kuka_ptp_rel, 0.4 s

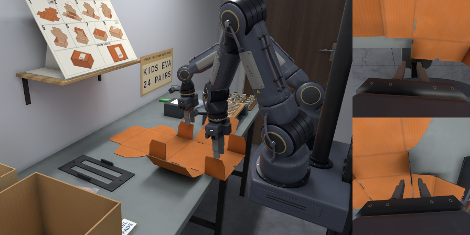R joints -11 53 -1 77 -19 64 22, 529 -121 93, -16 0 -99, -1 -100 0, 36. L joints -18 26 3 131 -27 40 45, 287 115 108, -13 -1 -99, 0 -100 1, 30. Torso joints 491. Base. Camera -51 1020 613, 46 -81 -37, -86 -51 3

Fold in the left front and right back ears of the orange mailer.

R: PTP_REL {A1 3.41, A2 19.53, A3 0.96, A4 -32.25, A5 3.82, A6 26.05, A7 -6.69}
L: PTP_REL {A1 -0.76, A2 5.38, A3 -2.37, A4 0.99, A5 -3.05, A6 -5.72, A7 2.53}
